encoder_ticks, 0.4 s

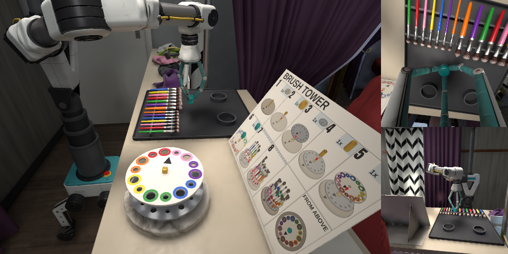R joints 120 46 -115 90 -74 83 152, 573 -209 102, 0 0 -100, 39 92 0, 23, tips 0 -18 198, 15 9 199, -15 9 199. Torso joints 283. Base. Camera 489 -973 466, 9 83 -56, 99 -11 0
3410,2569,738,3071,1211,2993,3778,23,0,-18,198,15,9,199,-15,9,199,283,0,0,2048

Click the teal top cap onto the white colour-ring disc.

3484,2761,720,3096,1174,3078,3559,26,0,8,188,-22,-12,181,22,-13,181,282,0,0,2048
